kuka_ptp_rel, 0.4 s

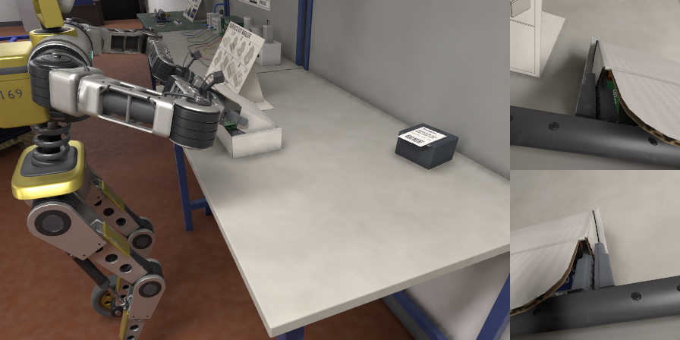R joints 77 41 -96 130 -164 88 95, 473 -114 115, 84 0 -54, 0 -100 -1, 2. L joints 77 37 -95 129 -164 91 96, 472 99 114, 84 1 -54, 2 -100 2, 2. Torso joints 405. Base. Camera 168 -1020 528, 30 80 -52, 93 -36 -1

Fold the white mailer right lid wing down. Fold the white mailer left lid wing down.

R: GRIP(0.0)
L: PTP_REL {A1 -0.14, A2 0.09, A3 0.01, A4 0.08, A5 -0.15, A6 0.14, A7 0.22}
L: GRIP(32.2)
